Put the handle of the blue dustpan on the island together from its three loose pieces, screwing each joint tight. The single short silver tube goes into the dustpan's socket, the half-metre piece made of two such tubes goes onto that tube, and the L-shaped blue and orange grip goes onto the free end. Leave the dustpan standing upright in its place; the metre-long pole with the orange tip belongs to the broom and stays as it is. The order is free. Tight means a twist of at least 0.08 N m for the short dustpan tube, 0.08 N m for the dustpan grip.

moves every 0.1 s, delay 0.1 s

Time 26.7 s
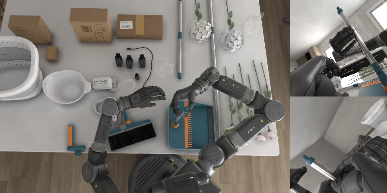C574 R543735300479489403402494521013t516531624i521560625m504560625r488559621l472557610e643756304 L521765320577563513441577475056t515488624i521418625m504418625r488417622l473416609e449786244

R503499498500519500500e519509465
R503499498500519500500r500497499e517512464
R503499498501519500500e513517466
R502499498501517499500e510517470
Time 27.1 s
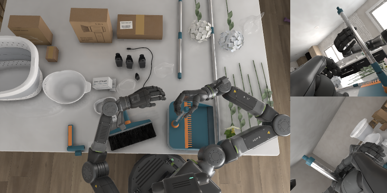C574 R543735300453488413412494548013t516531624i521560625m504560625r488559621l472557610e651760289 L521765320577563513441577475056t515488624i521418625m504418625r488417622l473416609e449786244

R501499498500513500500e507516477
R500499498500507500500
hold
hold
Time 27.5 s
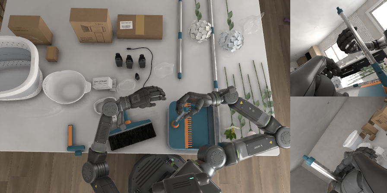C574 R544735299437489423423494564013t516531624i520560625m504560625r488559621l472557610e654766279 L521765320576563513441577475056t515488624i521418625m504418625r488417622l473416609e450786244

hold
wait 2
R498500500
hold
hold
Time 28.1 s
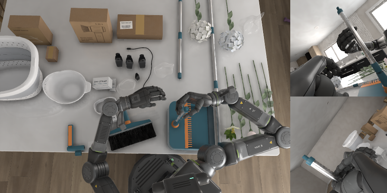C574 R543735299437489423423494564013t516531624i521560625m504560625r488559621l472557610e654766279 L521765320576563513441577475056t515488624i521418625m504418625r488417622l473416609e449786244

hold
Rt500511497i500493498m500497499r500498499
Rt499500500i500499500m500499500r500499500
Rt500499500i500501500m500501500r500501500l500501500
Rt500499500i500502500m500502500r500502500l500502500
Rt500499500i500503500m500503500r500503500l500503500
Rt499498500i500503500m500503500r500504500l500504500
Rt499495500i500506500m500506500r500507500l499510500
Rr500506500l500510500
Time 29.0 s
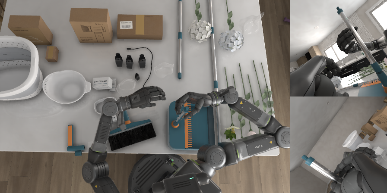C574 R543735300437489423423494564021t516527625i521564626m504563625r488563621l472561610e654766280 L521765320576563513441577475056t515488624i521418625m504418625r488417622l473416609e449786243

Rt499498500m500504500r500505501l500508500
hold
Rt500501500
hold
R500499501t500497500i500504500m500504500r500504500l500504500 L497499499499499500500
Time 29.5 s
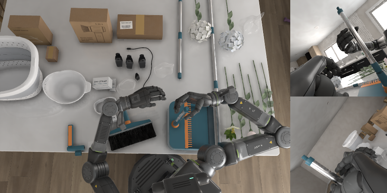C574 R543735300437489423423494564028t515525625i521568626m504568625r488569622l472571610e654766280 L521765320576563513441577475056t515488624i521418625m504418625r488417622l473416609e449786243

R503499505 L494499497498497500500e491497495
R508499510t500496500i500504500m500504500r500504500l500504500e499510501 L488499495496494500500e483497489
R513499516t500496500i500504500m500504500r500504500l500504500e498516502 L480500493494489501500
R515500522499501499500e496517504 L475500491492486500500
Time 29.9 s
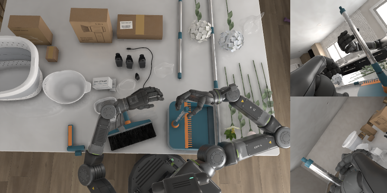C574 R546735303437489423423494564036t515521625i521572626m504572625r488573622l472575610e654767280 L518765319575564515443575467056t515488624i521418625m504418625r488417622l473416609e445785241

R514502525498503496500e498509502 L472500489491485500500
R511504525498505493500 L472500489491485500500
R507508526497507490500 L472501489491484499500
R504511527495509487500i500499500r500499500 L472503489491484499500
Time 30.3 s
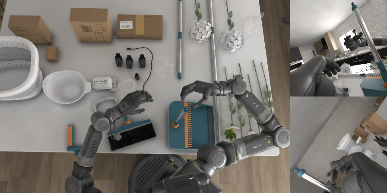C574 R552737314432491427427502568041t515519625i521575626m504575625r488576622l472577610e653771280 L506766315571567523452569446056t515488624i521418625m504418625r488417622l473416609e433783229

R502511527494510486500 L471503489491484499500
R502511526494511486500t500501500m500499500l500499500 L471504489491484499500
R502512527495511486500 L472505489491484498500
R502513528495511486500 L472505488491484498500e481475468
